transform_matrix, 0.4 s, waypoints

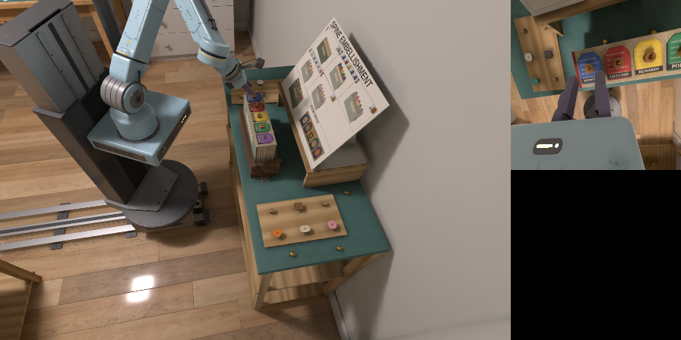R 483 125 1007, 51 27 -82, 47 -88 0, 26. Base. Camera 708 -609 1670, -14 54 -83, 95 30 4
matrix: 0.721 0.473 0.506 0.483 0.385 -0.881 0.275 0.125 0.576 -0.003 -0.818 1.007; gripper: 0.026
base: 0.000 0.000 0.000

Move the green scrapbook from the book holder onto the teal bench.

matrix: 0.738 0.449 0.503 0.484 0.368 -0.893 0.258 0.122 0.566 -0.006 -0.825 1.021
